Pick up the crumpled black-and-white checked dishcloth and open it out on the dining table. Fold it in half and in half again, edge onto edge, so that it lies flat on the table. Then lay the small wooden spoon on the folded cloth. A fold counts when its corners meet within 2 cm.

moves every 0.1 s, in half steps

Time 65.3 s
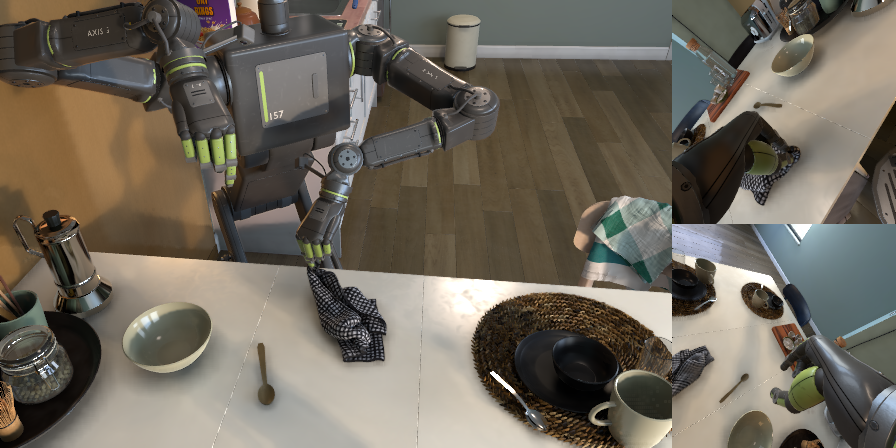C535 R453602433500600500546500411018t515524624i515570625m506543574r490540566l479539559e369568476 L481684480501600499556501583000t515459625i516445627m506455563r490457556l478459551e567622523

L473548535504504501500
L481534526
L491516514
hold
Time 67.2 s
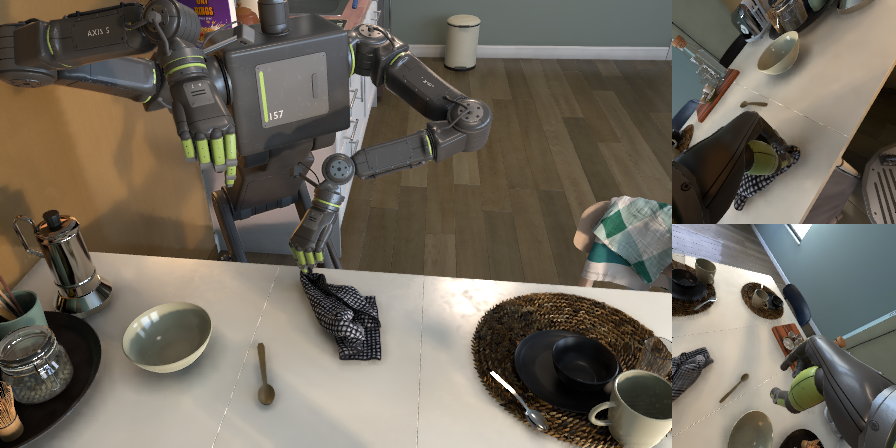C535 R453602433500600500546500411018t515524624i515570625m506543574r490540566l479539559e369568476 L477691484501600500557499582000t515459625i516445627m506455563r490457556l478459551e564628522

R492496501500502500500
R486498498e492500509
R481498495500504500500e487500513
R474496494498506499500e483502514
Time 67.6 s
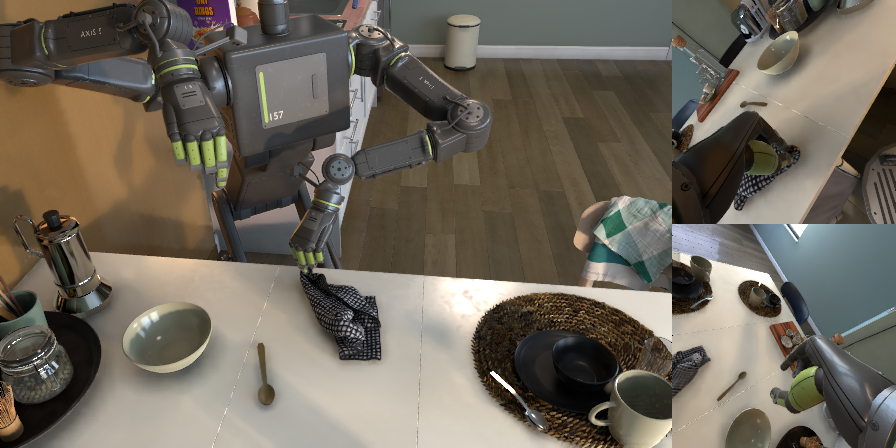C535 R449602431500600500544500410018t515524624i515570625m506543574r490540566l479539559e368569477 L477691484501600500557499582000t515459625i516445627m506455563r490457556l478459551e564629522

R468498492500506497500e480504517
R464500491501506498500e476508519
R460500492501506498500e475510521
R457502493501506496500e472512524
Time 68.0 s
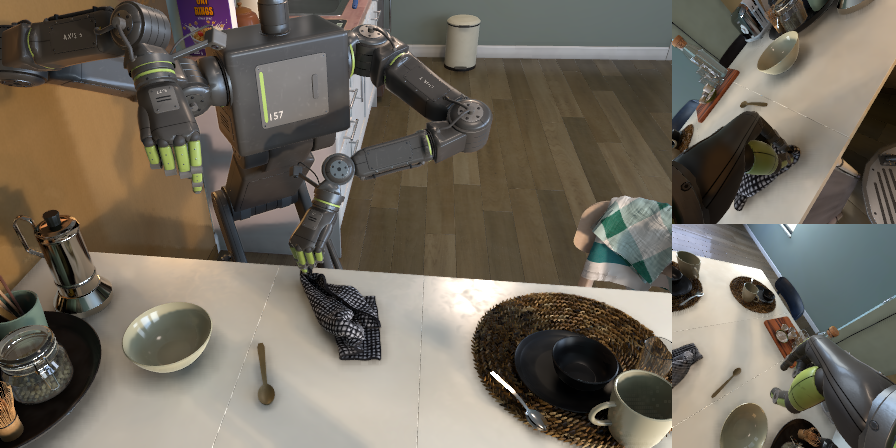C535 R441603429502600500539499408018t515524624i515570625m506543574r490540566l479539559e363570482 L477691484501600500557499582000t515459625i516445627m506455563r490457556l478459551e564629522

R455504491501506496500e470516524
R452508492502506494500e468520526
R452512492504506493500e468524526
R455514494504506493500e470528524
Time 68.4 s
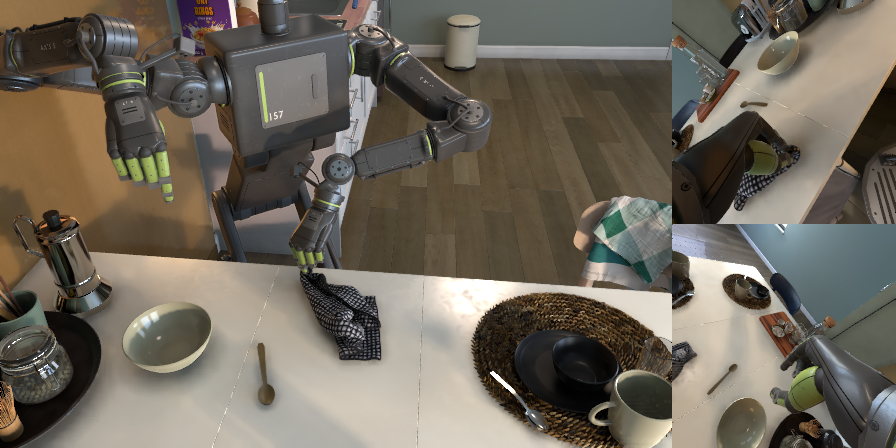C535 R431605427508600502535499406018t515524624i515570625m506543574r490540566l479539559e356575487 L477691484501600500557499582000t515459625i516445627m506455563r490457556l478459551e564629522

R459518497505504491500e471532523
R462524499506502490500e472536521
R469528500505500488500e475540518
R479530501506498487500e477548512
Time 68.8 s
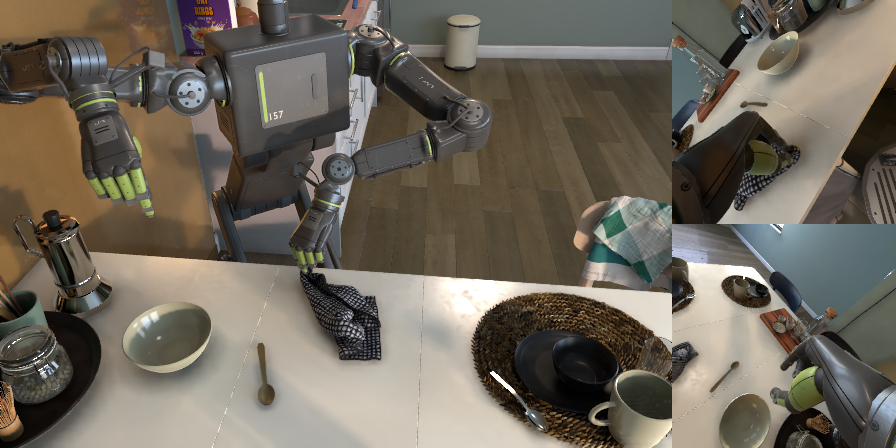C535 R424611426517598506534500406018t515524624i515570625m506543574r490540566l479539559e350582492 L477691484501600500557499582000t515459625i516445627m506455563r490457556l478459551e564628523

R487534503507496485500e482552506
R496538502507494485500e487550503
R507538501504490485500e493552496
R517540501504488485500e496558489
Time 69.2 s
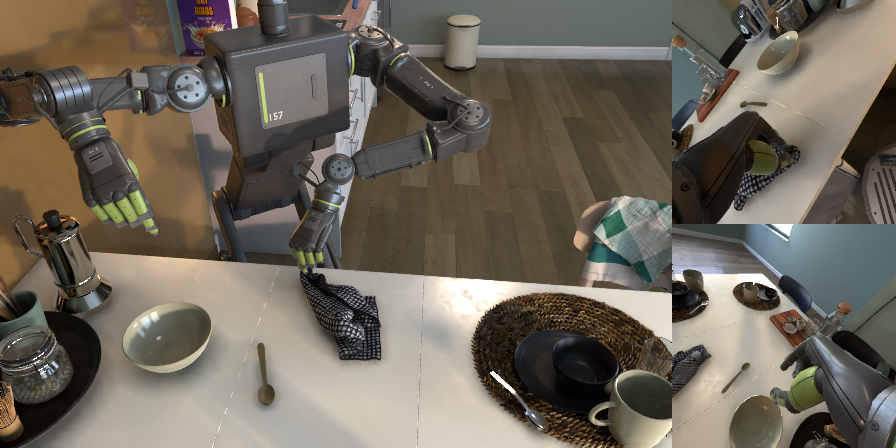C535 R424620426528595512540500408018t515524624i515570625m506543574r490540566l479539559e347594492 L477691484501600500557499582000t515459625i516445627m506455563r490457556l478459551e565629523

R531538500504486485500e503556481
R543538502503482487500
R554536504502480488500e517548470 Le498502499
R565530507501478490500e522542464 Le498494496
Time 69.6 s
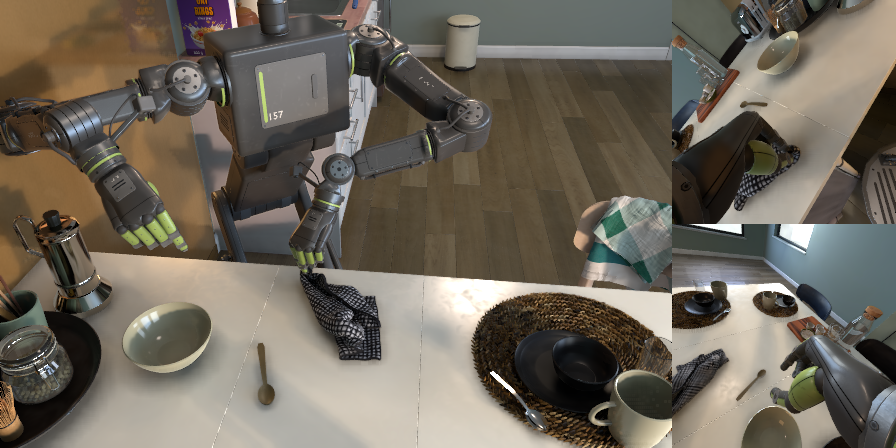C535 R434628426535592519552498415018t515524624i515570625m506543574r490540566l479539559e349605487 L477691484501600500557499582000t515459625i516445627m506455563r490457556l478459551e565629523

R572522511498474490500e529534459
R577522514498472493500e528524461
R578518518495472496500e536518457
R580512520493472496500e539510457
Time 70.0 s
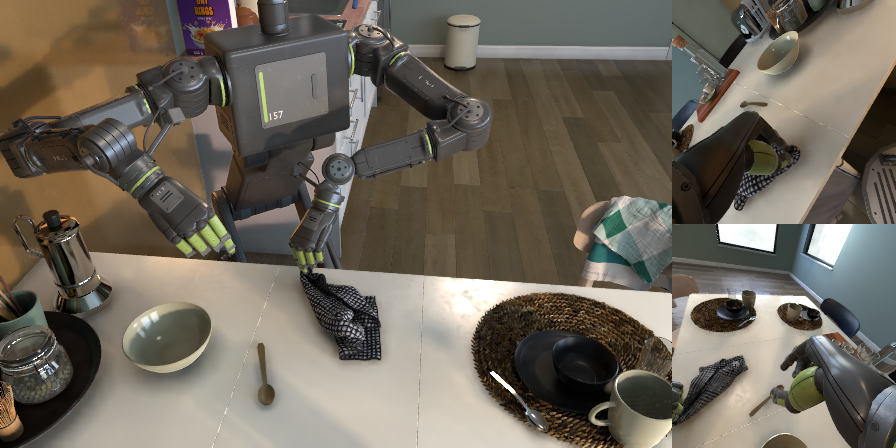C535 R451633429534591524569493428018t515524624i515570625m506543574r490540566l479539559e356611478 L477691484501600500557499582000t515459625i516445627m506455563r490457556l478459551e564628522

R577510523493472499500e536500460
R575508523490472502500e540490458
R570504525489474504500e540484461
R565504525488474505500e541478464
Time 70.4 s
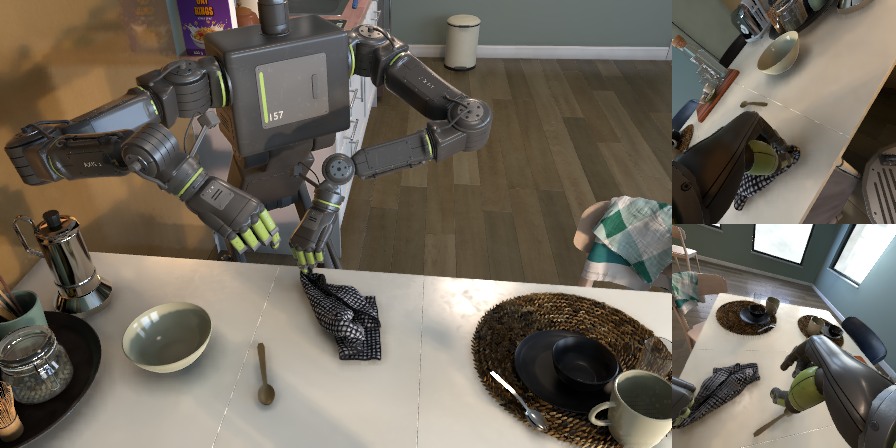C535 R466635434527593524582490444018t515524624i515570625m506543574r490540566l479539559e365610468 L477691484501600500557499582000t515459625i516445627m506455563r490457556l478459551e564628522

R558502525486476507500e537472468
R550504524485478508500e538472470
R545502522485478508500e536468475 Le498500499
R537502518487480510500e532466480
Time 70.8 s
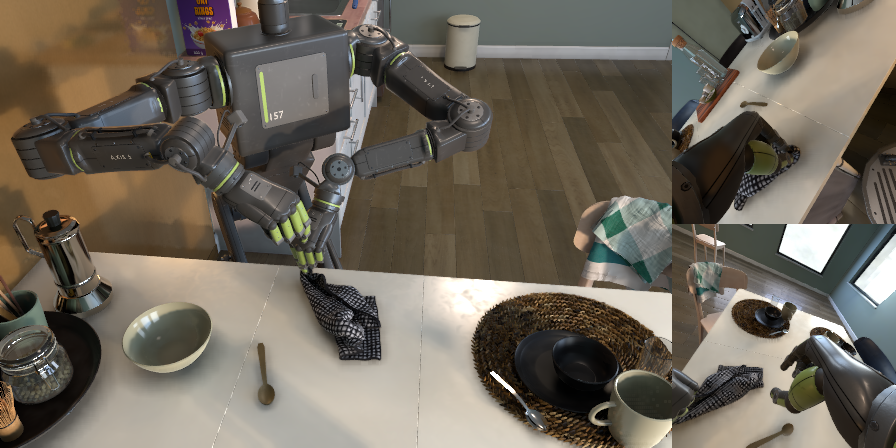C535 R476636438518597518591491460018t515524624i515570625m506543574r490540566l479539559e373604462 L477691484501600500557499582000t515459625i516445627m506455563r490457556l478459551e564628522

R530502514485484511500e533462483
R524502512485486511500e526462488
R519500511487486510500e523464491
R515500507488488511500e522468492
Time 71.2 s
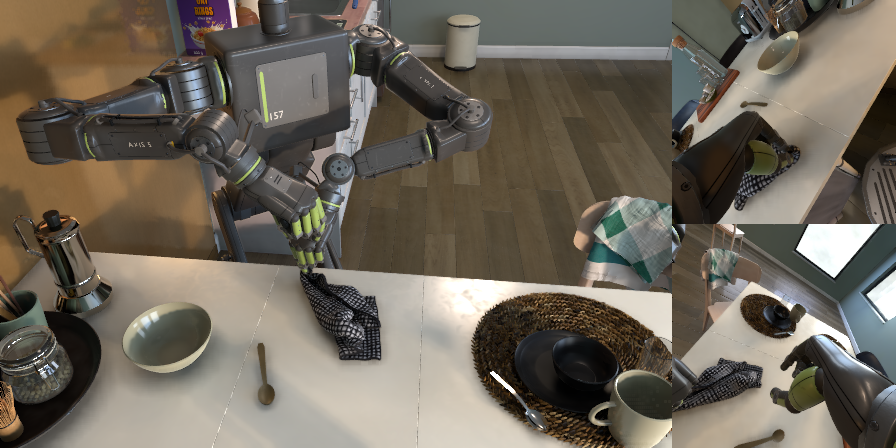C535 R481637439508599509596495471018t515524624i515570625m506543574r490540566l479539559e379595459 L477691484501600500557499582000t515459625i516445627m506455563r490457556l478459551e564628522

R512500505489490509500e524470494
R509498502491492508500e515472497
R506498502491494505500e511478499
R503498503492496506500
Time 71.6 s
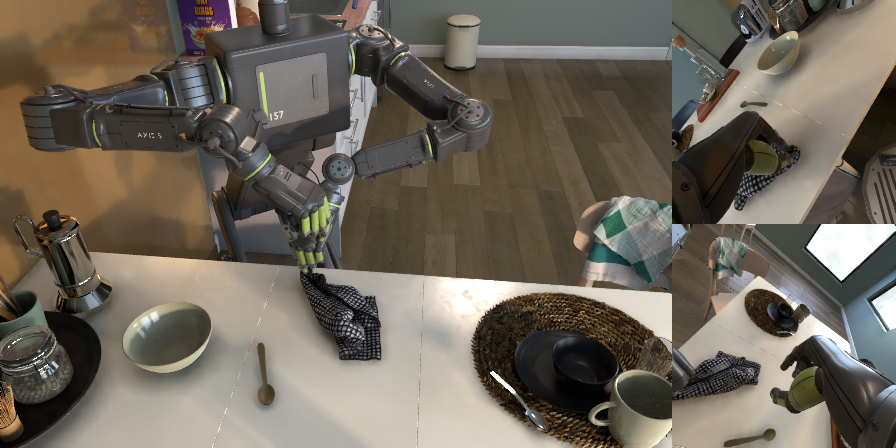C535 R482638439502600502597498477018t515524624i515570625m506543574r490540566l479539559e383589458 L477691484501600500557499582000t515459625i516445627m506455563r490457556l478459551e564628522

R502498501493498505500e508486499
R502498501497498503500
R502498504499498502500
hold
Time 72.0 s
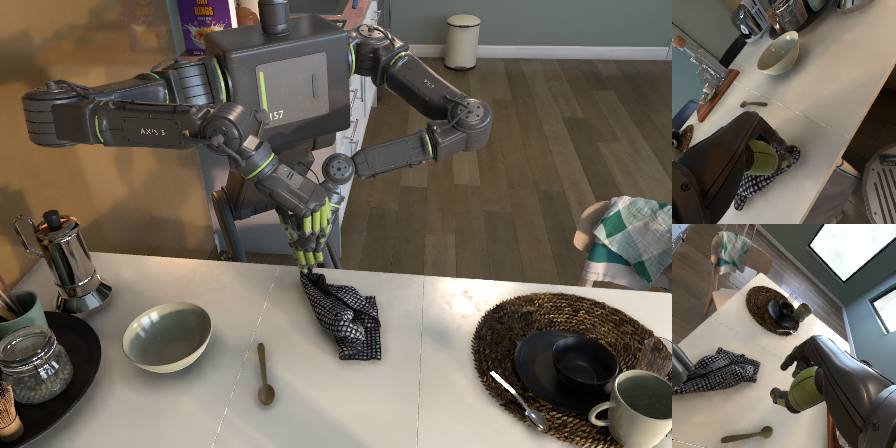C535 R482638439500600500598500478018t515524624i515570625m506543574r490540566l479539559e384588458 L477691484501600500557499582000t515459625i516445627m506455563r490457556l478459551e564628522

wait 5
R502496504
hold
hold
hold
R509510502502494501500t500503500i500497500
R517524504504488501500t501513497i501487497m500500498r500500498l500500499
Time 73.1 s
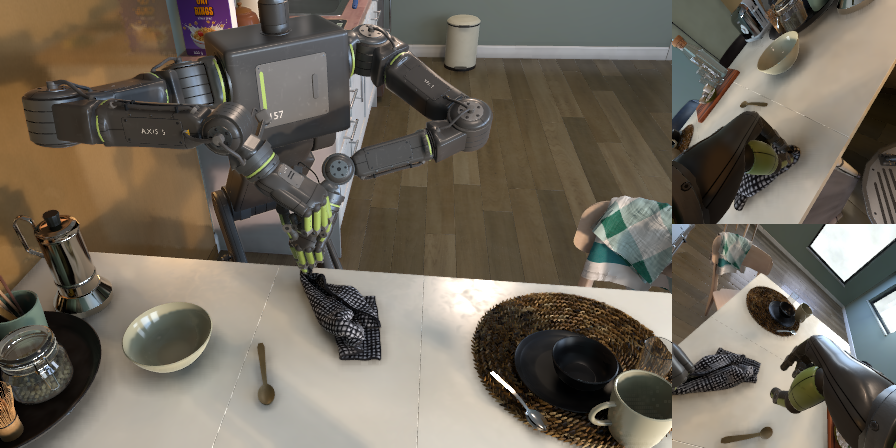C535 R482638439500600501598500480017t515525624i515570625m506543574r490540566l479539559e385588458 L477691484501600500557499582000t515459625i516445627m506455563r490457556l478459551e564628522

R529540506507480501500t500505499i500495499m500500499r501500500l500499500
R537552505507474501500t502515496i502486496m500500498r500500498l500500498
R543562507509472502500t500500501i500500501m500500501r500500501l500500501e553532477
R545564509510470501500t501508498i501492498m500500498r500501498l500501498e560536477
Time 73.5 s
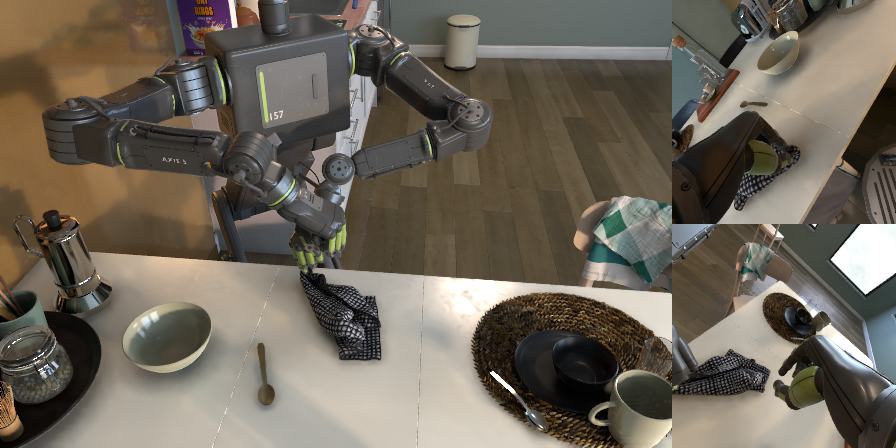C535 R490649440498600506600502497000t516537622i517557623m506543573r490540565l479539558e394594453 L477691484501600500557499582000t515459625i516445627m506455563r490457556l478459551e564628522

R545566509512468502500t499490503i498509503m500500502r500500501l500500501
R545566509512468502500r500500501
R546566507509468502500
R545566506509468502500
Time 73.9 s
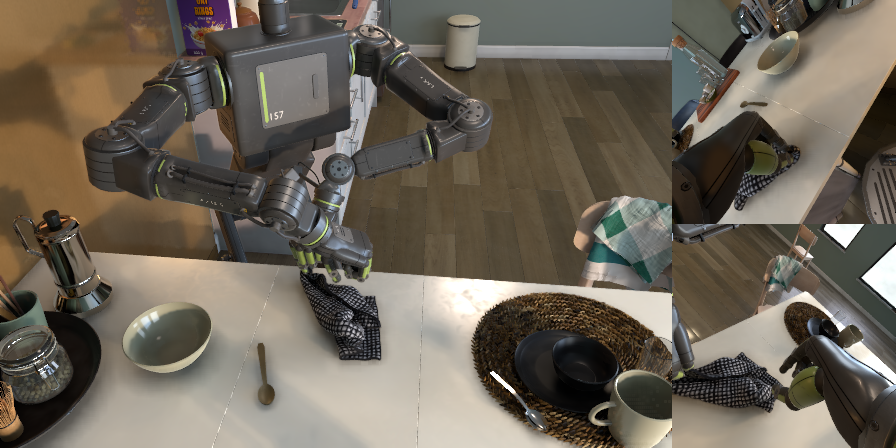C535 R499664441494599514598503521011t515529625i515565626m506543574r490540566l478539559e408604450 L477691484501600500557499582000t515459625i516445627m506455563r490457556l478459551e564628522

R546566507509468502500t500499500i500501500
R545566509510468501500
R542562509510470501500e593550513
R538556508509474502500e590540520
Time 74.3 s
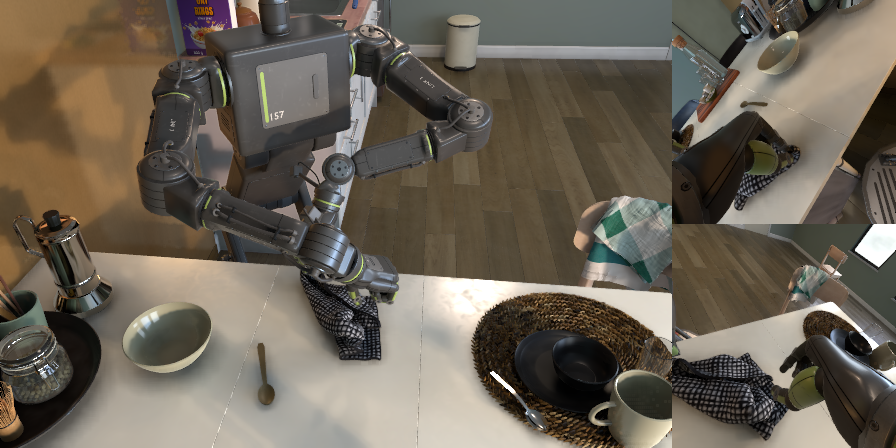C535 R509679443489597520590501544012t515528625i515566626m506543575r490540566l478539559e427616451 L477691484501600500557499582000t515459625i516445627m506455563r490457556l478459551e564628522

R529540506504480501500e574532520
R519528505503486500500e553522518
R509512502
hold
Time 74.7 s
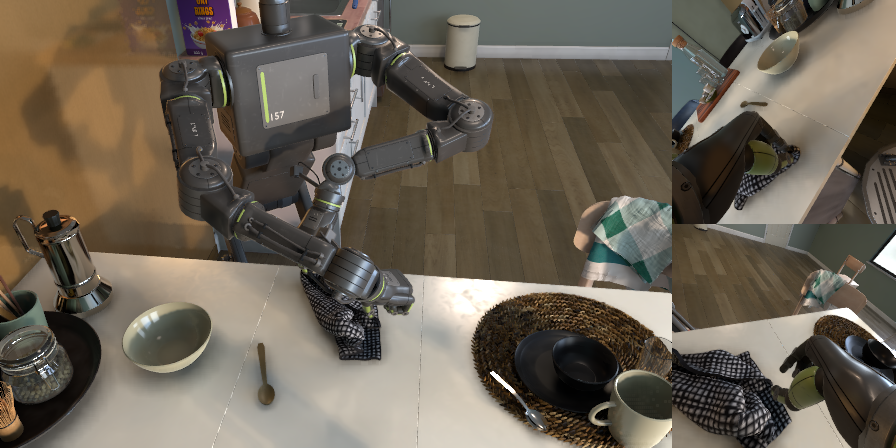C535 R513686444486597522585500553012t515528625i515566626m506543575r490540566l478539559e439621454 L478691484501600500557499582000t515459625i516445627m506455563r490457556l478459551e564628522

R499496502500500500500
hold
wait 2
R499498502
R497498500
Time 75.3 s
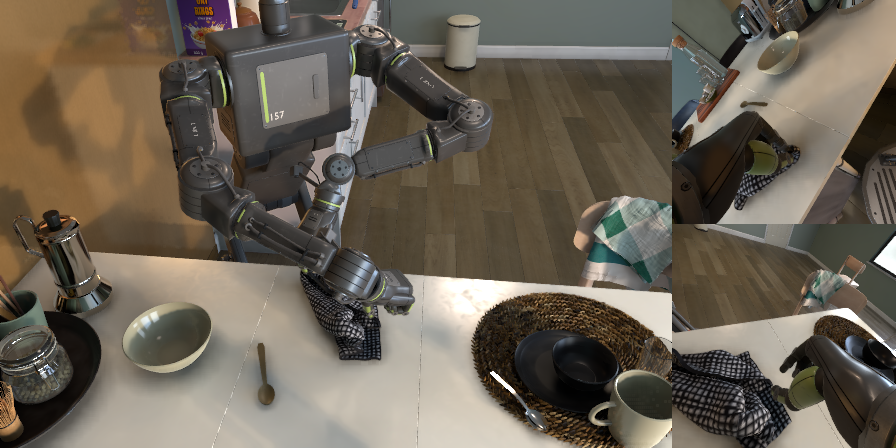C535 R513685444486597522585500553012t515528625i515566626m506543575r490540566l478539559e439621454 L477691484501600500557499582000t515459625i516445627m506455563r490457556l478459551e564628522

R497498497
hold
hold
R499498504
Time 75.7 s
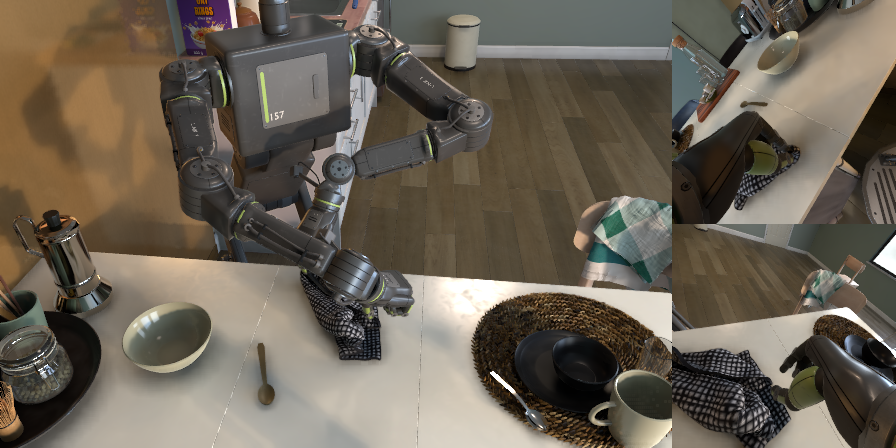C535 R513685443486597522585500553012t515528625i515566626m506543575r490540566l478539559e439621454 L477691484501600500557499582000t515459625i516445627m506455563r490457556l478459551e564628522

hold
R497506503
R496518507
R494528510
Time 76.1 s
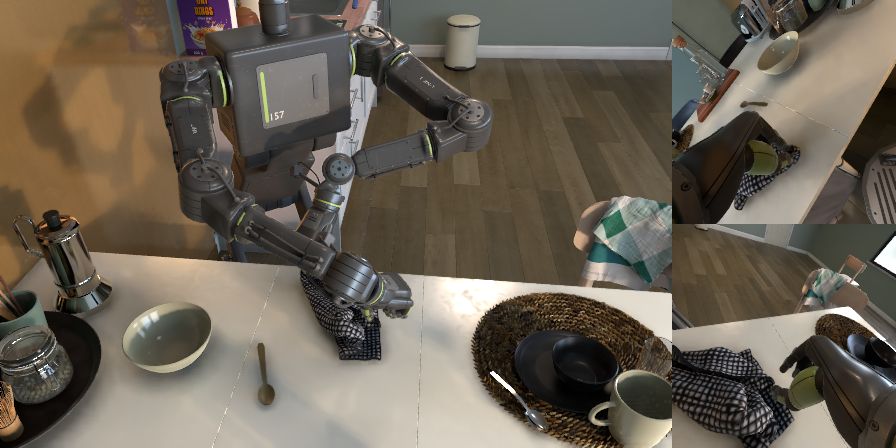C535 R513688444486597522585500553012t515528625i515566626m506543575r490540566l478539559e439622455 L477691484501600500557499582000t515459625i516445627m506455563r490457556l478459551e564628522

R493536512
R491534511
R494530510
R496520507
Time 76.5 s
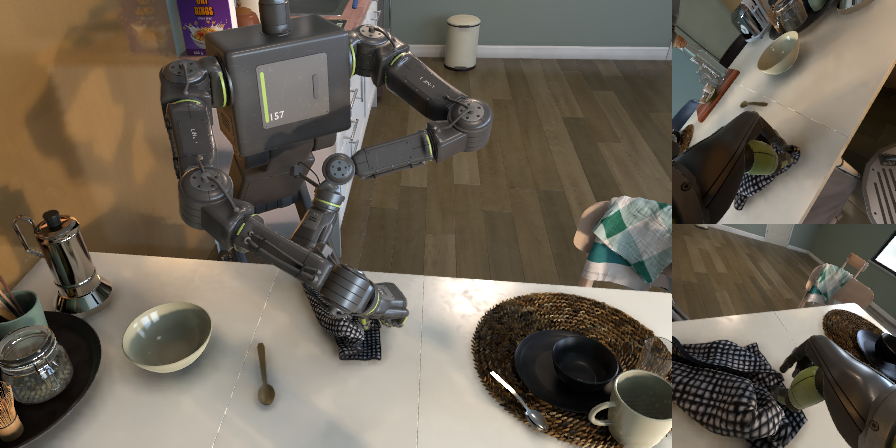C535 R511696446486597522585500553012t515528625i515566626m506543575r490540566l478539559e438626455 L477691484501600500557499582000t515459625i516445627m506455563r490457556l478459551e564628522

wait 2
R499498502
hold
Rt500506500i500494500
hold
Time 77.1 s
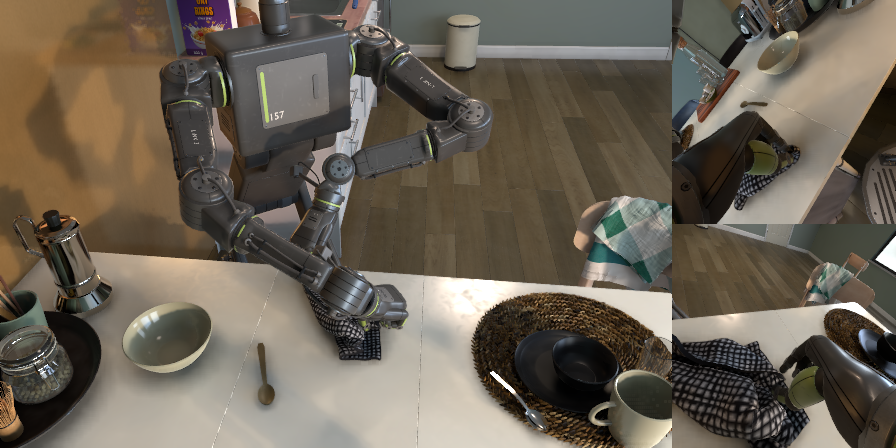C535 R511696446486597522585500553009t515530625i515564626m506543575r490540566l478539559e438627456 L477691484501600500557499582000t515459625i516445627m506455563r490457556l478459551e564628522

hold
Rt500505500i501494500
Rt500505500i501494500
Ri501494500
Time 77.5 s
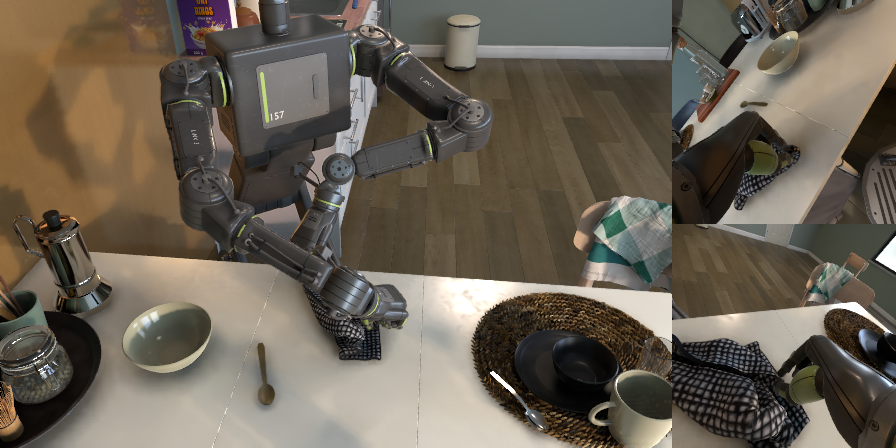C535 R511696446486597522585500553000t515536625i516557626m506543575r490540566l478539559e438627456 L477691484501600500557499582000t515459625i516445627m506455563r490457556l478459551e564628522

Rt500505500i501494500
Rt500506500i501493499
Rt500507499i501493498
Rt500509499i501492498
Rt500511496i501489496m500500499
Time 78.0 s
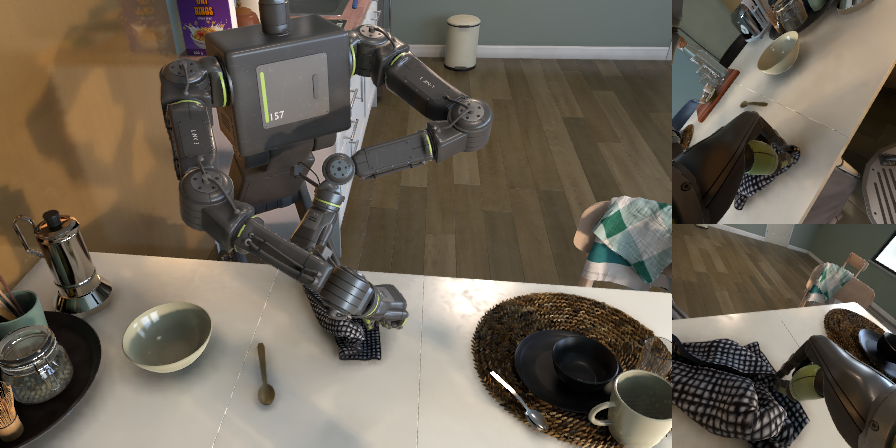C535 R511696446486597522585500553000t515538626i516555627m506543575r490540566l478539559e438627456 L477691484501600500557499582000t515459625i516445626m506455563r490457556l478459551e564628522

Rt502525490i504475490m500500497r500500498l501500498
Rt505537480i508462479r500500497
Rt505541478i509459476m500500497l501501497
Rm500500497r500500497
Rm500500497r500500497l501500498
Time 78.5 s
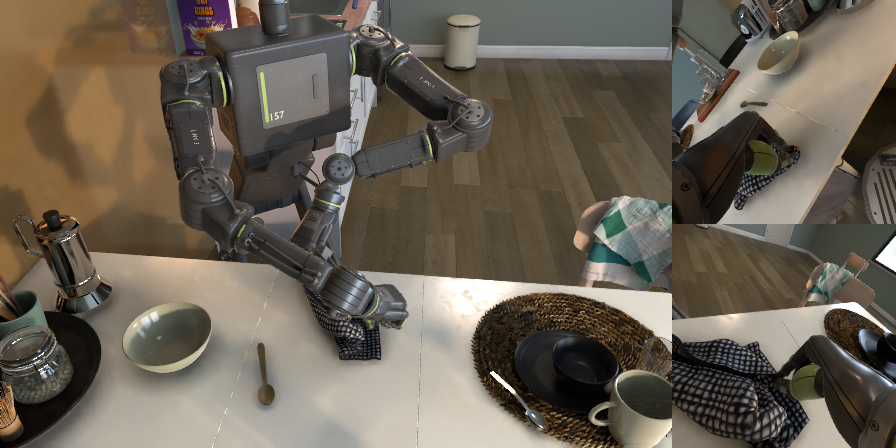C535 R511696446486597522585500553000t515539625i516553626m506543571r490540563l479540556e438627456 L477691484501600500557499582000t515459625i516445626m506455563r490457556l478459551e564628522

Rm500500497l500500498
Rm500500497r500500497l500500498
Rm500500497l500500498
R499490502497502500500m500500497r500501497l500501498
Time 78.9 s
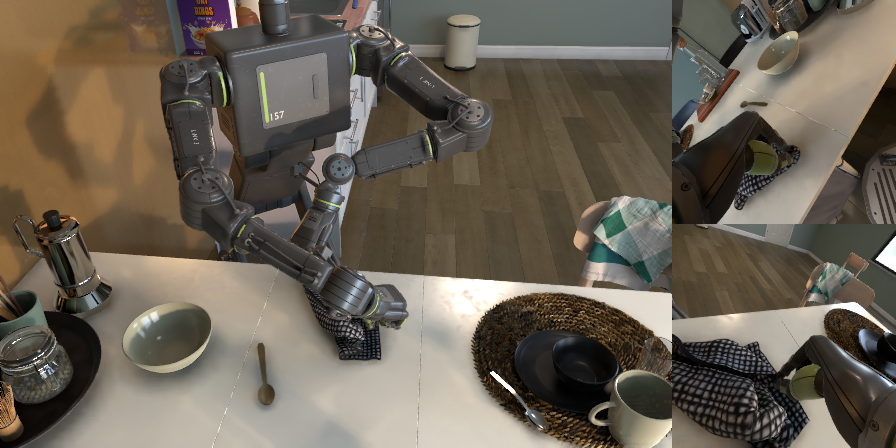C535 R511696446486597522585500553000t515539625i516553626m506544566r490540559l479540554e438627456 L477691484501600500557499582000t515459625i516445626m506455563r490457556l478459551e564628522

R497476503496506499500m500500497l500501498
R497462500493510496500l500501498
R496450499491514495500m500501498r499501498e459462481 L499498502
R496448499492514494500l500501499
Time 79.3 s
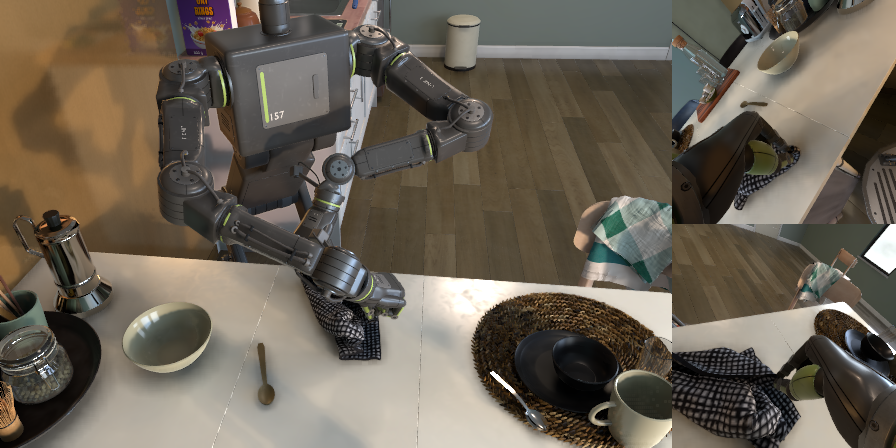C535 R511688446490598517589501546000t515539625i516553626m506544564r490541557l478541552e430622452 L477691484501600500557499582000t515459625i516445626m506455563r490457556l478459551e564628522

R494458501494510495500
R499474502497506497500m500501499r500502499
Rt505540478
R500496503
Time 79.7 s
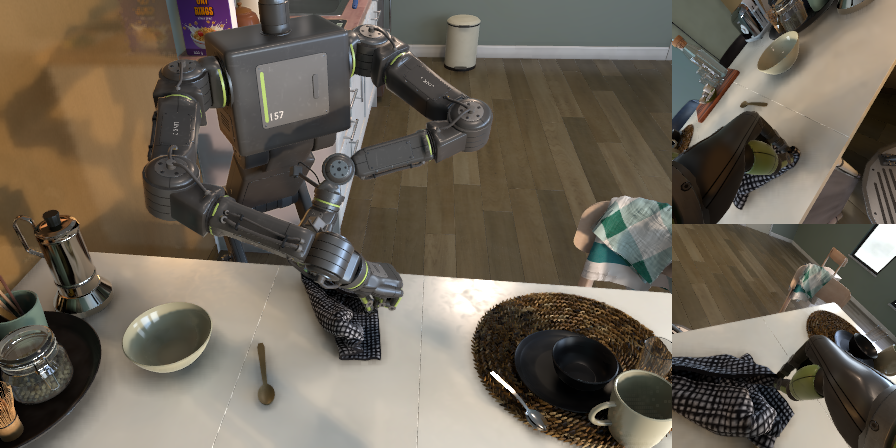C535 R510684445493598516590500543000t515539625i516554626m506545563r490543556l478542551e426618451 L477691484501600500557499582000t515459625i516445626m506455563r490457556l478459551e564628522

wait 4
R500496503
hold
hold
R500498503
hold
hold
hold
R497486497496506499500 L512484507500498500500
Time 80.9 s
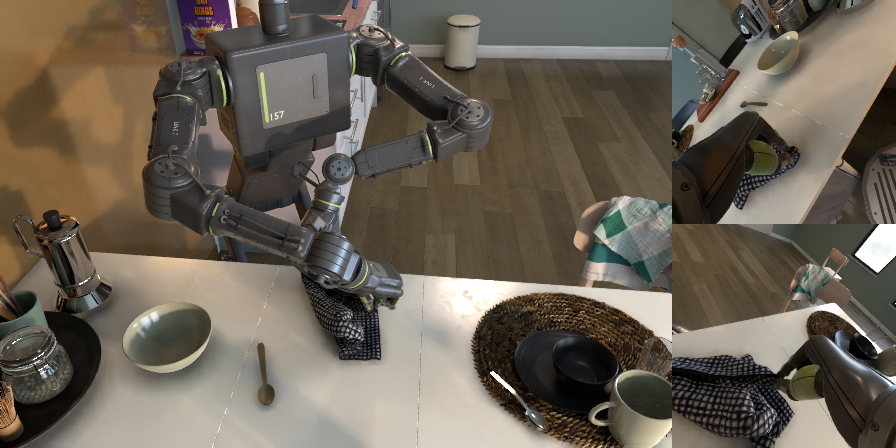C535 R510684446493598516591500542000t515539625i516554626m506545562r490543556l478542551e426618451 L478691484501600500557499582000t515459625i516445626m506455563r490457556l478459551e564628522

R492474494493512499500 L525466511500496500500
R487460487490518497500 L540446515500494500500
R484452484488522495500 L551434519500492500500
R481444482487524497500e454450496 L557426522500490500500
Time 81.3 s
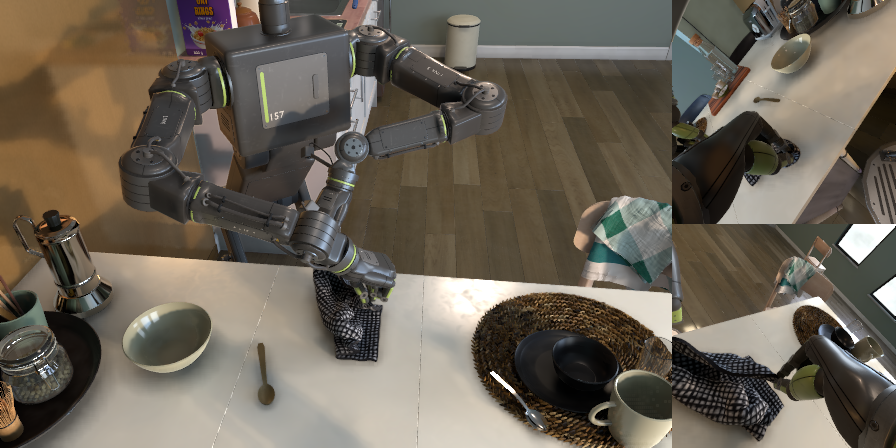C535 R508675442497600509596501529000t515539625i516554626m506545562r490543556l478542551e418612450 L487679487500600500553500585000t515458625i516445627m506455563r490457556l478459551e572621527

R480442486487526497500e459444497 L560426522502490501500
R481440495488526498500 L561426520503490500500
R479440503493526499500 L564426517501490498500
R477438512494528501500 L565428513501490498500
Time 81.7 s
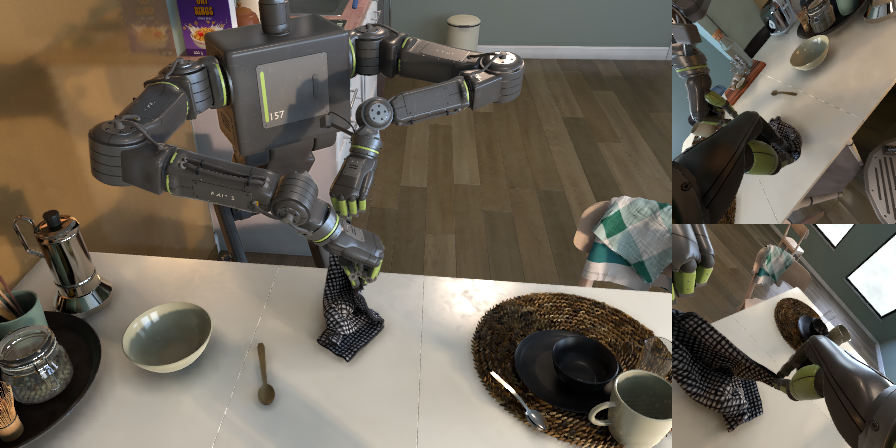C535 R503663440499600502600501510000t515539625i516554626m506545562r490543556l478542551e409600450 L501663491500600501546499589000t515458625i516445627m506455563r490457556l478459551e582608538

R475436518496528502500 L566430511504488498500
R474432528497528503500e470436514 L568430509504488498500
R472432534499528504500e472432518 L569430508503490497500
R472432539501530506500 L569432505503490497500
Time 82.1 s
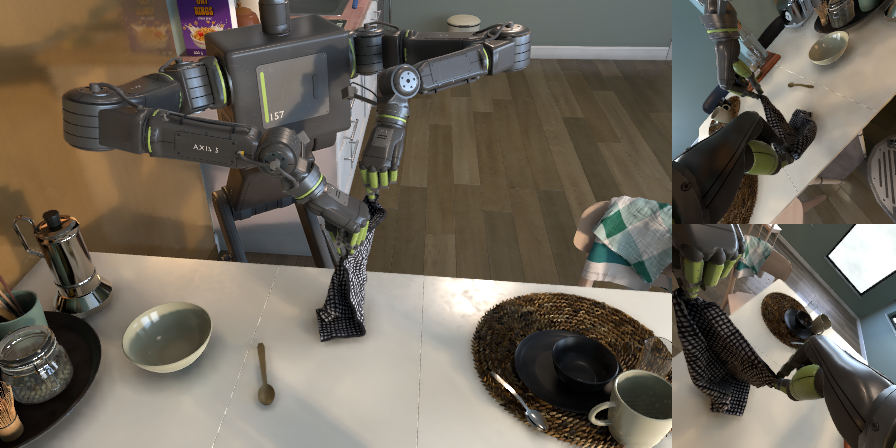C535 R497649446497600500599503488000t514539625i516553626m506545562r490543556l478542551e401587453 L515648492501600503538497592000t515458625i516445627m506455563r490457556l478459551e588598553

R471432544502530507500 L567432504504488498500
R468434554502530507500 L561434502504486498500
R466436563503532505500 L555436499504486498500
R465442570503532505500 L544442497504486498500
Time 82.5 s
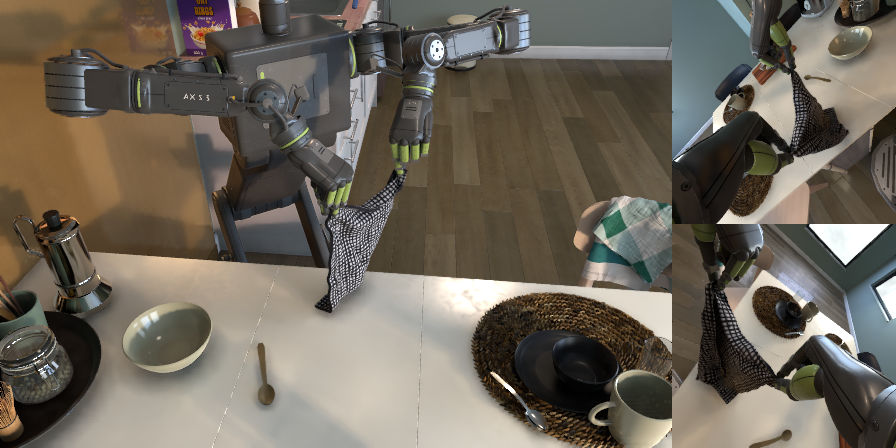C535 R491635458493600503594508466000t514539625i516553626m506545562r490543556l478542551e396576458 L529634492501600505529494596000t515458625i516445626m506455563r490457556l478459551e591592564

R466450576505532507500e491444529 L534448494503488500500
R466456581504530508500 L523456491503488500500
R468460582504530508500 L518460491503488497500
R468464582505528507500 L513462490503488497500
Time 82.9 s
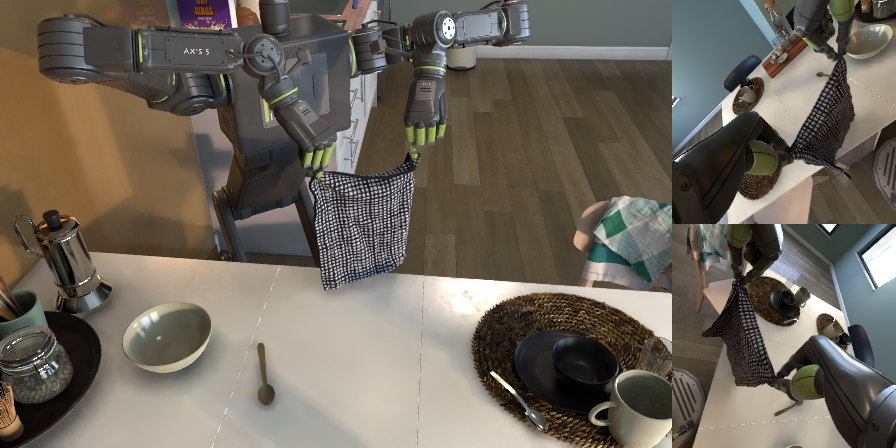C535 R483626475489599507583513446000t514539625i516553626m506545562r490543556l478542551e394564464 L534625491502600508520492598000t515458625i516445626m506455563r490457556l478459551e590588565

R470466577505526507500e506452531 L512464492503488500500
R476472560503520505500e507458529 L509472492501490498500
R483480543505514504500e505472522 L507482495501494498500
R492490522 L501490498
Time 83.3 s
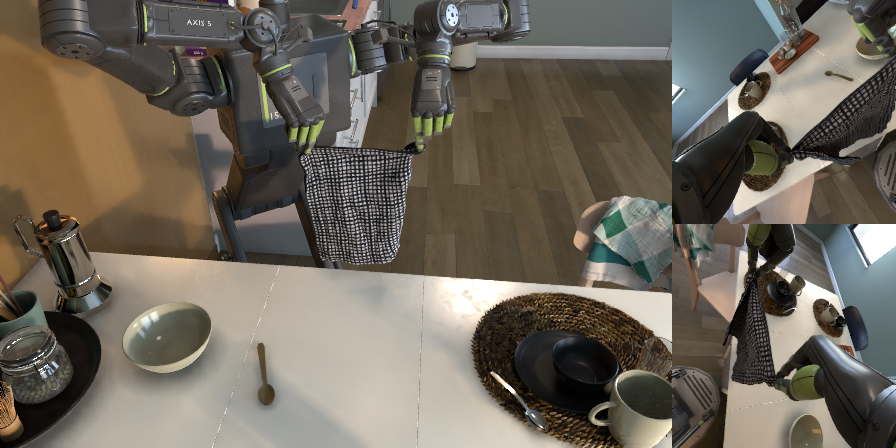C535 R479620487487599511575517436000t514539625i516553626m506545562r490543556l478542551e395555470 L536620489501600509514491599000t515458625i516445626m506455563r490457556l478459551e589586563

R496496507502502501500 L500496500500498500500
hold
hold
hold
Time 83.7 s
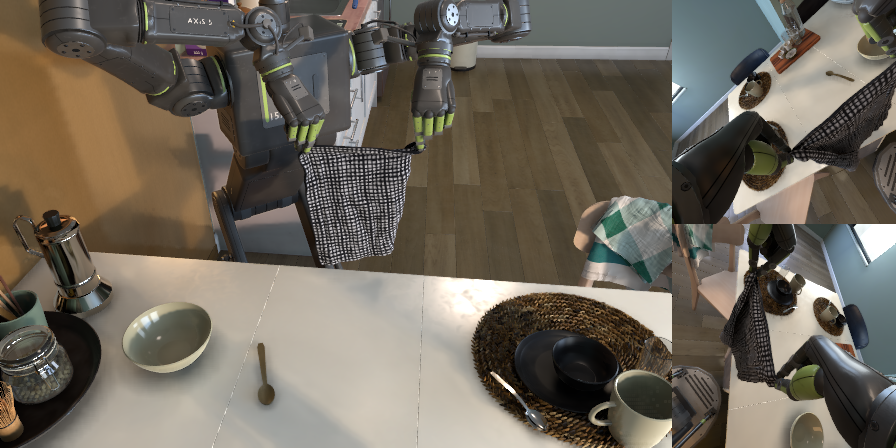C535 R479620487487598511574518435000t514539625i516553626m506545562r490543556l478542551e395555471 L536620489501600509514491599000t515458625i516445626m506455563r490457556l478459551e589585563

hold
hold
hold
hold
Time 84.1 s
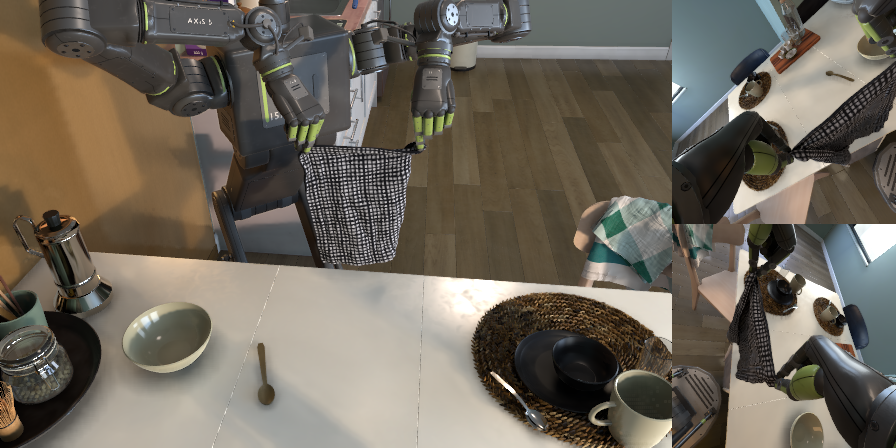C535 R479620487487598511574518435000t514539625i516553626m506545562r490543556l478542551e395555471 L536620489501600509514491599000t515458625i516445626m506455563r490457556l478459551e589585563

hold
hold
hold
hold
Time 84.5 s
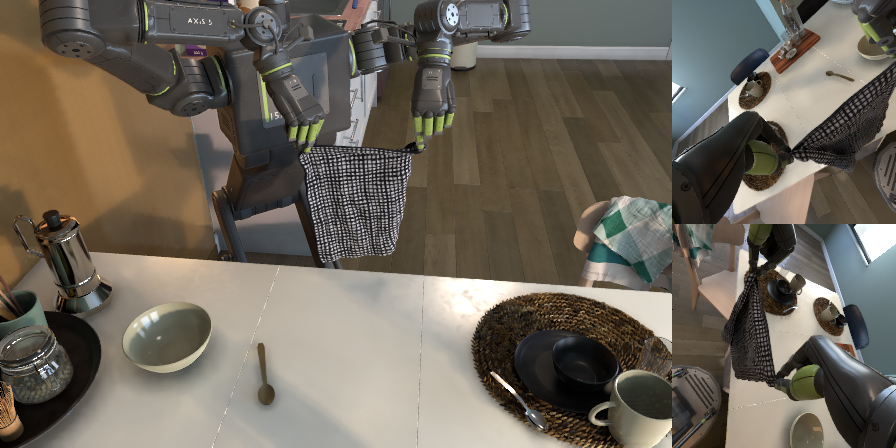C535 R479620487487598511574518435000t514539625i516553626m506545562r490543556l478542551e395555471 L536620489501600509514491599000t515458625i516445626m506455563r490457556l478459551e589585563

hold
hold
hold
hold
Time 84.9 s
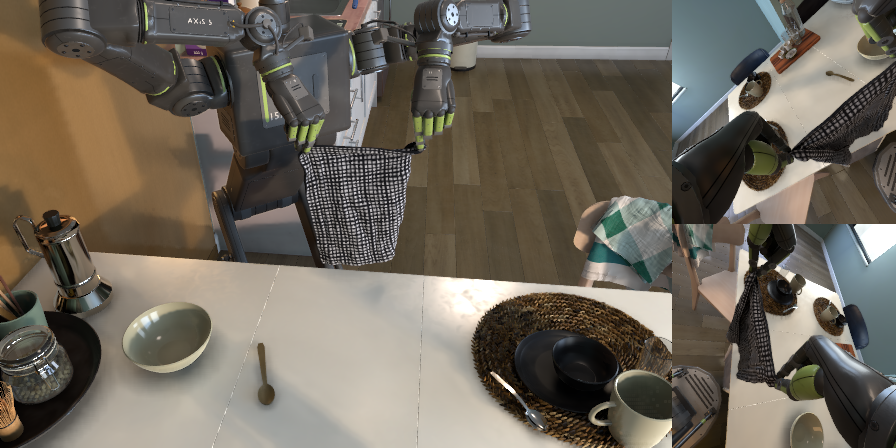C535 R479620487487598511574518435000t514539625i516553626m506545562r490543556l478542551e395555471 L536620489501600509514491599000t515458625i516445626m506455563r490457556l478459551e589585563

hold
hold
hold
hold
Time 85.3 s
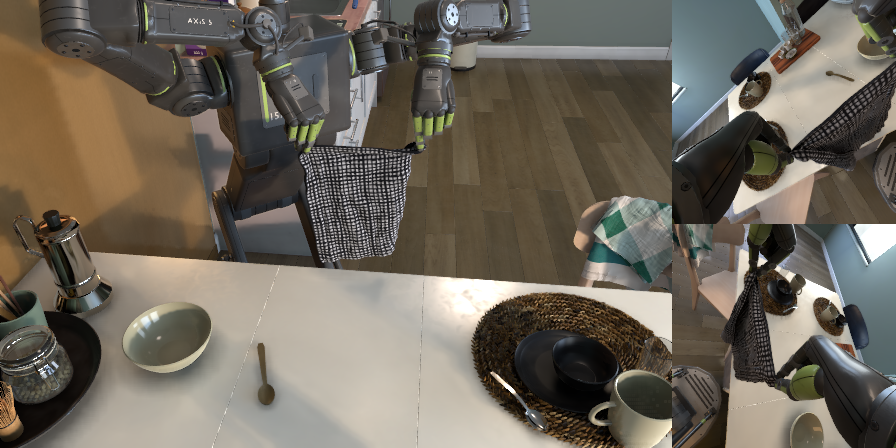C535 R479620487487598511574518435000t514539625i516553626m506545562r490543556l478542551e395555471 L536620489501600509514491599000t515458625i516445626m506455563r490457556l478459551e589585563

hold
hold
hold
hold
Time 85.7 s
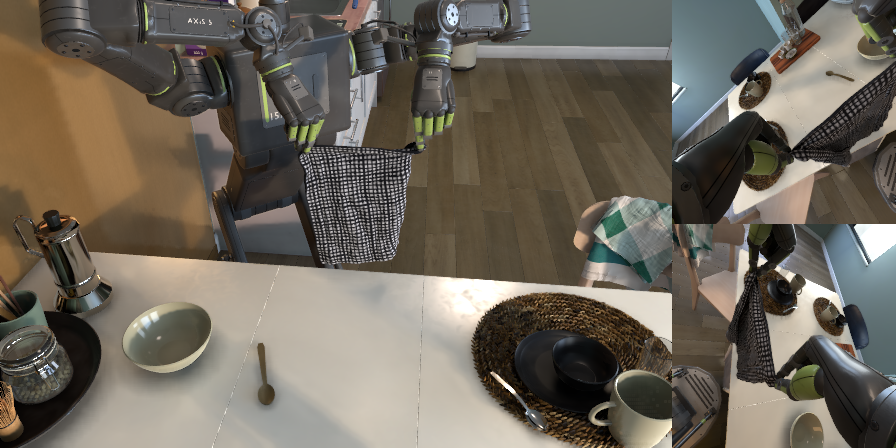C535 R479620487487598511574518435000t514539625i516553626m506545562r490543556l478542551e395555471 L536620489501600509514491599000t515458625i516445626m506455563r490457556l478459551e589585563

hold
hold
hold
hold
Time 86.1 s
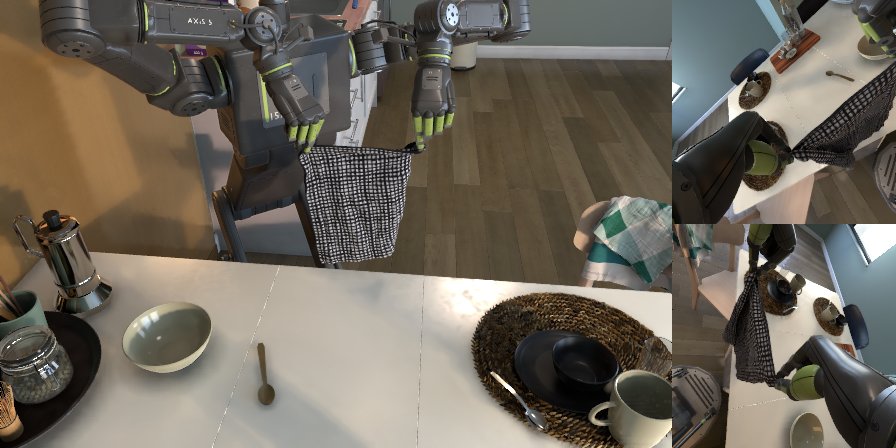C535 R479620487487598511574518435000t514539625i516553626m506545562r490543556l478542551e395555471 L536620489501600509514491599000t515458625i516445626m506455563r490457556l478459551e589585563

hold
hold
hold
hold
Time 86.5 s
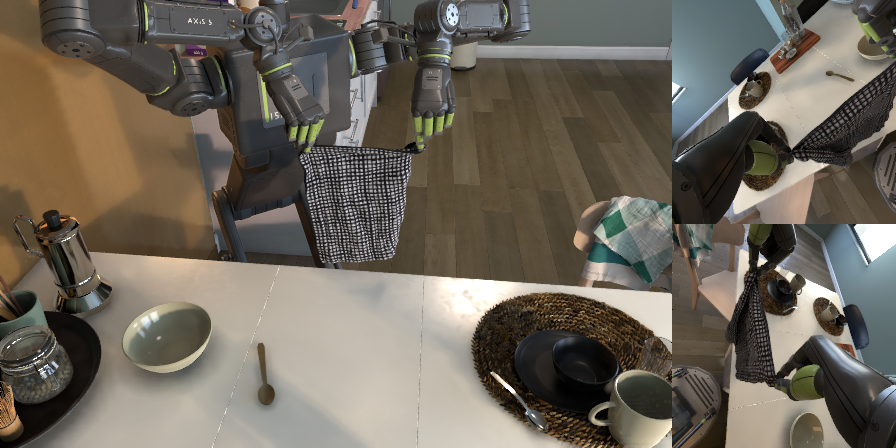C535 R479620487487598511574518435000t514539625i516553626m506545562r490543556l478542551e395555471 L536620489501600509514491599000t515458625i516445626m506455563r490457556l478459551e589585563

hold
hold
hold
hold
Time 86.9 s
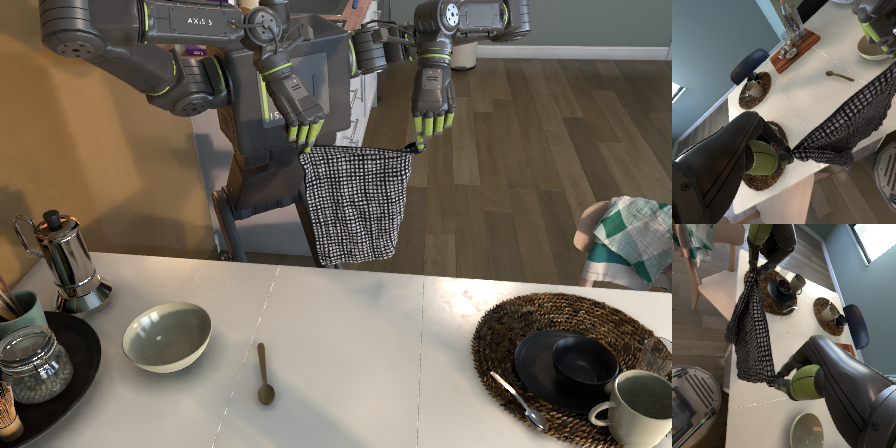C535 R479620487487598511574518435000t514539625i516553626m506545562r490543556l478542551e395555471 L536620489501600509514491599000t515458625i516445626m506455563r490457556l478459551e589585563

hold
hold
hold
hold
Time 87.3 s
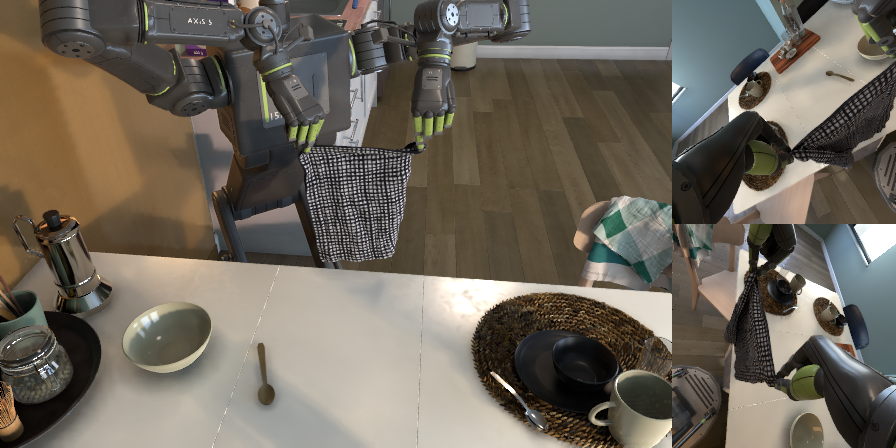C535 R479620487487598511574518435000t514539625i516553626m506545562r490543556l478542551e395555471 L536620489501600509514491599000t515458625i516445626m506455563r490457556l478459551e589585563

hold
hold
hold
hold
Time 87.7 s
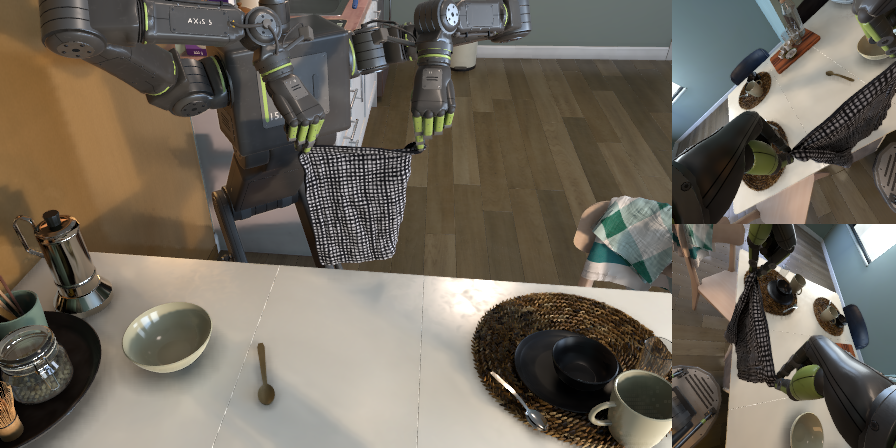C535 R479620487487598511574518435000t514539625i516553626m506545562r490543556l478542551e395555471 L536620489501600509514491599000t515458625i516445626m506455563r490457556l478459551e589585563

hold
hold
hold
hold
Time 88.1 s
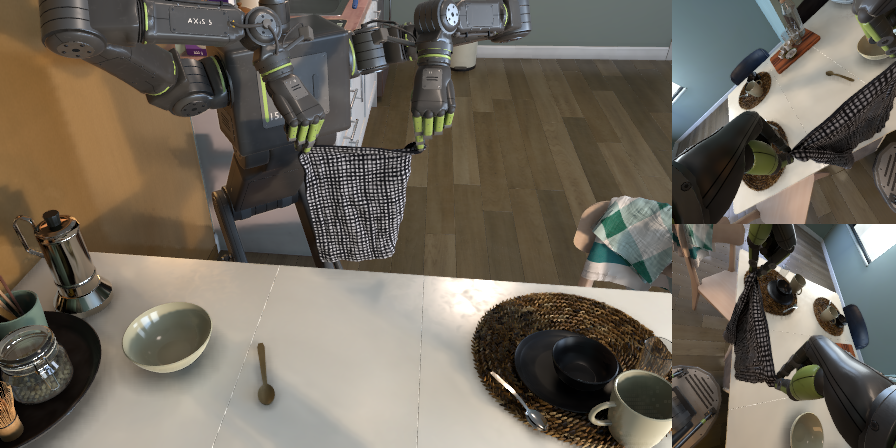C535 R479620487487598511574518435000t514539625i516553626m506545562r490543556l478542551e395555471 L536620489501600509514491599000t515458625i516445626m506455563r490457556l478459551e589585563

hold
hold
hold
hold
